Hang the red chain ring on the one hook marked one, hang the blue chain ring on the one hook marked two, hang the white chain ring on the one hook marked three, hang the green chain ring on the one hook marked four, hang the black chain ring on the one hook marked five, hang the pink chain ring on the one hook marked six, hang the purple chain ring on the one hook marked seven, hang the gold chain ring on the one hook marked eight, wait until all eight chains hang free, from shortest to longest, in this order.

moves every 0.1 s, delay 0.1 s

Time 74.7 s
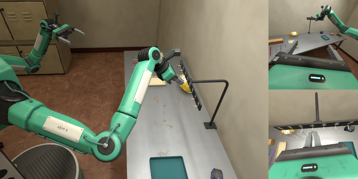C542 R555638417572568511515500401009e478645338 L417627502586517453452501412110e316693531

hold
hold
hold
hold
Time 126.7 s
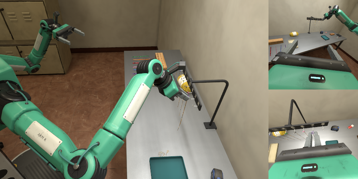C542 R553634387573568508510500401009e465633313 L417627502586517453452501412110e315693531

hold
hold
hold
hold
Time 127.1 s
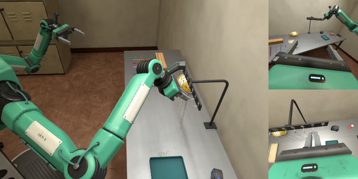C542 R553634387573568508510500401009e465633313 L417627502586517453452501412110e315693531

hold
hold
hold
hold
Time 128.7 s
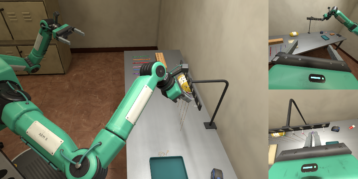C542 R556637388573568508510500401009e466634314 L417627502586517453452501412110e315693531

hold
hold
R498499500
hold
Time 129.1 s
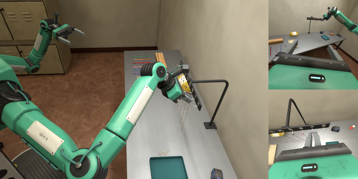C542 R557637388573568508510500401009e466634314 L418627502586517453452501412110e315693531

hold
hold
hold
hold
R498498500500500500516
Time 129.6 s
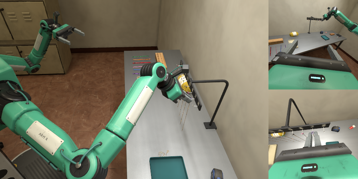C542 R557637388573568508510500401009e466634314 L418627502586517453452501412110e315693531

hold
hold
hold
hold
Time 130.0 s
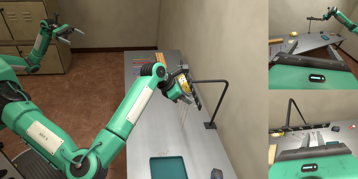C542 R557637388573568508510500401025e466634314 L417627502586517453452501412110e315693531

hold
hold
hold
hold
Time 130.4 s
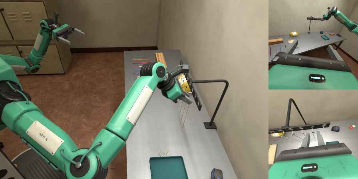C542 R557637388573568508510500401025e466634314 L417627502586517453452501412110e315693531

hold
hold
hold
hold
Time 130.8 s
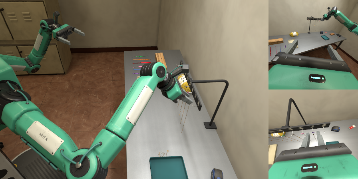C542 R557637388573568508510500401025e466634314 L417627502586517453452501412110e315693531

hold
hold
hold
hold
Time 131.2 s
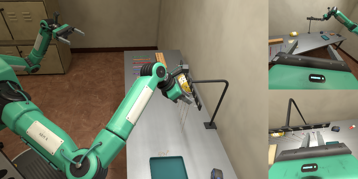C542 R557637388573568508510500401025e466634314 L417627502586517453452501412110e315693531

hold
hold
hold
hold
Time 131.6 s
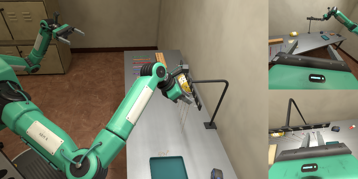C542 R557637388573568508510500401025e466634314 L417627502586517453452501412110e315693531

hold
hold
hold
R497497499
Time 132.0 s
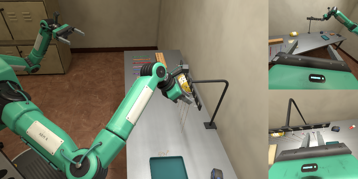C542 R557637388573568508510500401025e466634314 L417627502586517453452501412110e315693531

R494497499500499500500
R489498499500497502500
R484501499499494504500
R481508498499490506500
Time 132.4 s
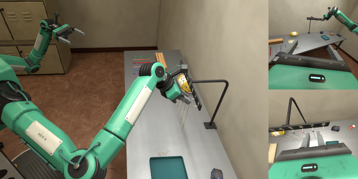C542 R555637387572569509512500401025e465633312 L418627502586517453452501412110e315693531

R479516497498487507500
R478522496498485508500
R477526496497484509500
R478527496496484509500
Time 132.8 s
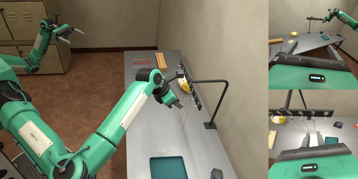C542 R546644386562576519531500405025e458626305 L417627502586517453452501412110e315693531

R480528497496484509500
R483529496496485509500
R487531496495485508500
R493533496495484508500
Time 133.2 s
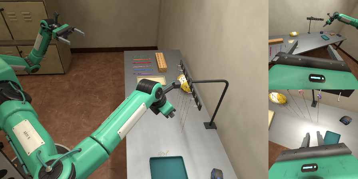C542 R538657385545585527552500415025e453621300 L417627502586517453452501412110e315693531

R497534496494484507500
R499534496494485507500
R500534496493485507500
R500534495493485506500
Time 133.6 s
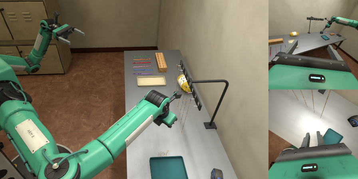C542 R537672383528592529571500430025e455623302 L418627502586517453452501412110e315693531

R500535496493484505500
R500534496492484505500
R500534495491484504500
R501532495491485504500
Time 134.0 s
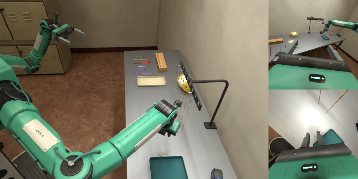C542 R538688381513596523586500449025e461630307 L417627502586517453452501412110e315693531

R502530495491485504500
R504526496491485503500
R506523495491485502500
R506519495492486501500
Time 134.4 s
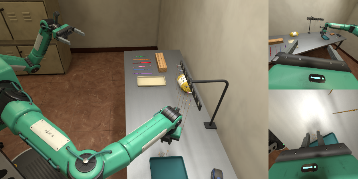C542 R539702379503599512596500471025e466638314 L418627502586517453452501412110e315693531

R506516496493488501500
R504512497495492500500e507508512
R502508498497496500500
R501502498
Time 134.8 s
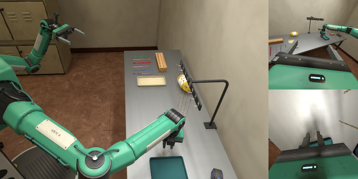C542 R542710378500600502599500488025e469644320 L418627502586517453452501412110e315693531

hold
hold
hold
R499501499500500500492
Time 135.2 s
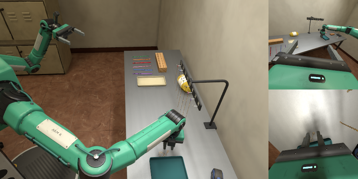C542 R543711377500600501599500489025e469644321 L417627502586517453452501412110e315693531

R499505499
R499509499
R499510499
R499507500
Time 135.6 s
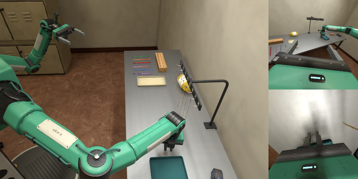C542 R543714377500600501599500489017e469645321 L418627502586517453452501412110e315693531

R499504500
R499502500
hold
hold
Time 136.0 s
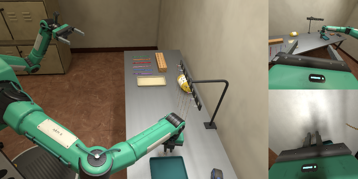C542 R543715377500600501599500489017e470646321 L417627502586517453452501412110e315693531

hold
hold
hold
hold
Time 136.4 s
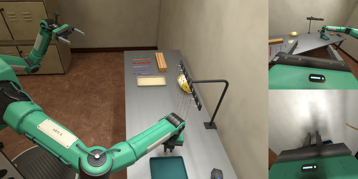C542 R543715377500600501599500489017e470646321 L417627502586517453452501412110e316694531

R499502500500500500497
hold
R499502500500500500497
hold
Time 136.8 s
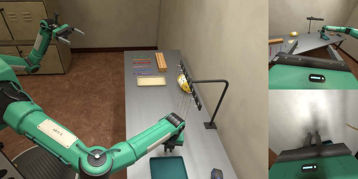C542 R543715377500600501599500489012e470646321 L417627502586517453452501412110e316693531

R499502500500500500497
hold
hold
hold
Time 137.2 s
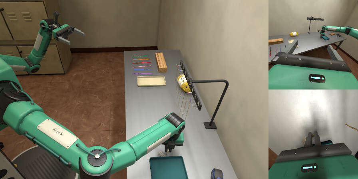C542 R543715377500600501599500489009e470646322 L417627502586517453452501412110e316693531

hold
hold
hold
hold
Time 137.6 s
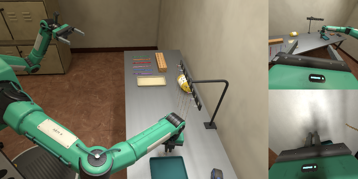C542 R543715377500600501599500489009e470646322 L417627502586517453452501412110e316693531

R498500500
R497498500501501499500
R494494500502502499500
R489488500503504500500
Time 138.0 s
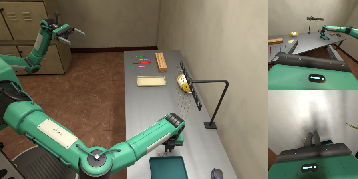C542 R543715377500600502599500488009e469645321 L418627502586517453452501412110e316694531

R486482499504507499500
R483478499506510499500
R482473498507512499500
R483469498508513498500
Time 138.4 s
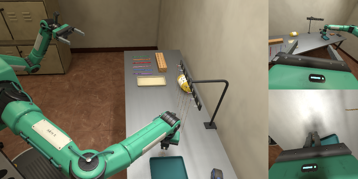C542 R537708376502600509597500476009e466639314 L417627502586517453452501412110e315693531

R486464498508514497500
R488459497508515497500
R493457497509515497500
R497454496509515496500
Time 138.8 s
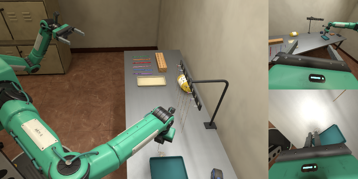C542 R531692375510598519590499455009e458626305 L417627502586517453452501412110e315694531

R499452496508515495500
R500453497507515495500
R502452499507515494500
R503454500507515494500e491496493
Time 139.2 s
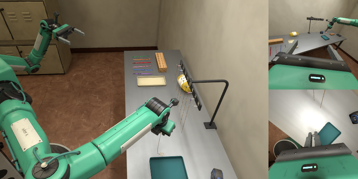C542 R531671374523594527576500436009e450617298 L417627502586517453452501412110e316694531

R504455501506515494500e494499495
R506455503506515493500
R507456505506515493500
R508458505505515493500
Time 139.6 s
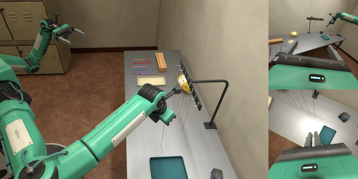C542 R534652375538588528559500420009e446615296 L418627502586517453452501412110e315693531

R510462505504515492500
R512467505504515492500
R513474504504515492500
R515481502503515491500
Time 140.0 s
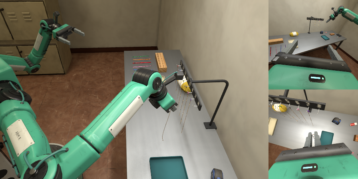C542 R539636377554581523539500408009e449616298 L417627502586517453452501412110e315693531

R518487502503515491500
R519492501502514492500
R519496501502512493500
R518498500501510493500
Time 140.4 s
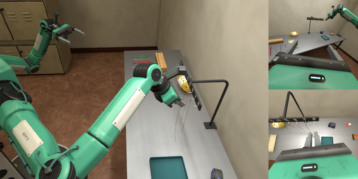C542 R548632378567573513518500402009e455621302 L417627502586517453452501412110e315693531

R515499500500507495500
R511499500500505497500
R507498500500504498500
R503498500500502498500
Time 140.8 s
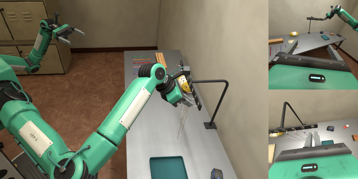C542 R555632378572569506508500400009e460627307 L418627502586517453452501412110e315693531

hold
R499499499
R499499500
hold
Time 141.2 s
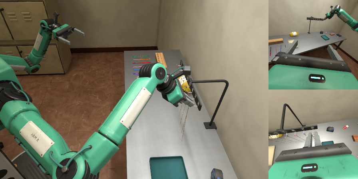C542 R556632378573568505507500400009e461628307 L417627502586517453452501412110e315693531

hold
hold
hold
hold
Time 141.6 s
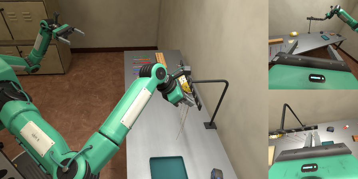C542 R556632378573568505507500400009e461628308 L417627502586517453452501412110e315693531

hold
hold
hold
hold
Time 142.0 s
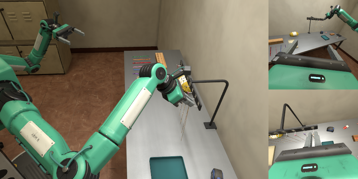C542 R556632378573568505507500400009e461628308 L417627502586517453452501412110e315693531

hold
hold
hold
hold
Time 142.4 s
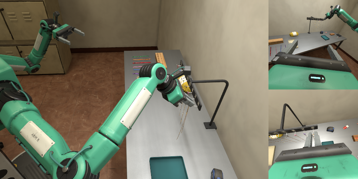C542 R556632378573568505507500400009e461628308 L417627502586517453452501412110e315693531

hold
hold
R500499500
R501500500
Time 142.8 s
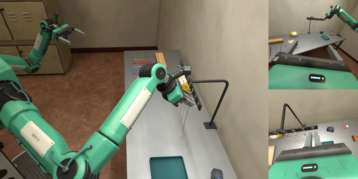C542 R556632378573568505507500400009e461628308 L417627502586517453452501412110e315693531

R502502500
R503503500
R503503500
R502503500
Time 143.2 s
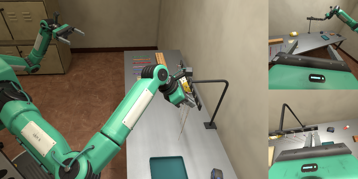C542 R558633378573568505507500400009e462629308 L418627502586517453452501412110e315693531

R501502500
R501502500
R501501500
R501500500
